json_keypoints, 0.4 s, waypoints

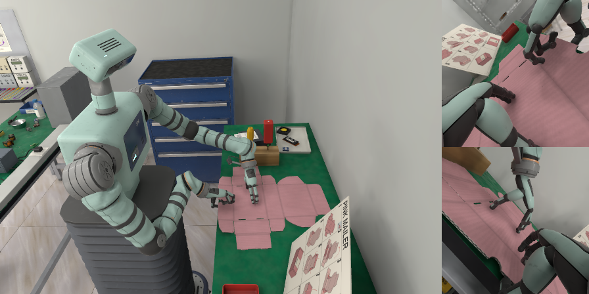R 346 88 839, 26 1 -96, 96 6 26, 33, tips 13 8 92, 13 70 91, 5 36 63. L 454 154 843, 2 -2 -100, -29 96 -2, 81, tips 13 8 103, 18 -89 104, 3 -90 105. Base. Camera 444 -852 1745, -9 83 -55, 100 6 -6
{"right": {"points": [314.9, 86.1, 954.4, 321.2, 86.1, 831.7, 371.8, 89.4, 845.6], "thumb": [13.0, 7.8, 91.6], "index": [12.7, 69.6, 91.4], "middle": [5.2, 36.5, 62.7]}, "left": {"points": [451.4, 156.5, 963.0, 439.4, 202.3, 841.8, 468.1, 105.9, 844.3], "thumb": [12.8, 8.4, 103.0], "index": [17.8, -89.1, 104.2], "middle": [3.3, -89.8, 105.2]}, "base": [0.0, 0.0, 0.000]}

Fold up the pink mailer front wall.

{"right": {"points": [323.1, 86.7, 969.0, 330.4, 86.6, 846.7, 378.5, 89.8, 859.8], "thumb": [12.6, 10.8, 90.1], "index": [12.4, 69.6, 91.3], "middle": [5.7, 36.4, 62.3]}, "left": {"points": [451.4, 155.0, 951.7, 439.0, 198.5, 831.7, 464.3, 111.5, 831.7], "thumb": [14.0, 4.8, 103.1], "index": [17.8, -89.1, 104.3], "middle": [5.4, -83.8, 107.2]}, "base": [0.1, -0.1, 0.000]}
